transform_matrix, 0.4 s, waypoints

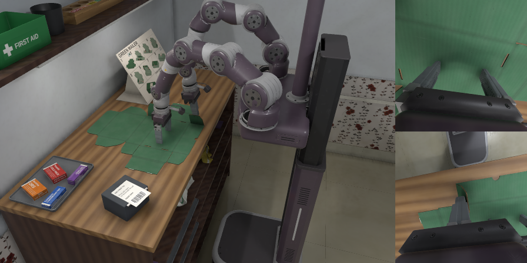R 379 -116 73, -17 -1 -98, 1 100 -1, 0. L 491 14 15, 0 0 -100, 1 100 0, 94. Base. Camera -23 1165 908, 24 -78 -57, -96 -29 -1
right matrix: -0.985 0.009 -0.173 0.379 0.010 1.000 -0.006 -0.116 0.173 -0.008 -0.985 0.073; gripper: 0.000
left matrix: -1.000 0.011 -0.001 0.491 0.011 1.000 0.000 0.014 0.001 0.000 -1.000 0.015; gripper: 0.094
base: 0.000 0.000 0.000

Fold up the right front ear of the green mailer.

right matrix: -0.985 0.010 -0.172 0.379 0.010 1.000 0.000 -0.087 0.172 -0.002 -0.985 0.033
left matrix: -1.000 0.017 0.005 0.490 0.017 1.000 0.001 0.015 -0.005 0.001 -1.000 0.009
base: 0.000 -0.001 0.000
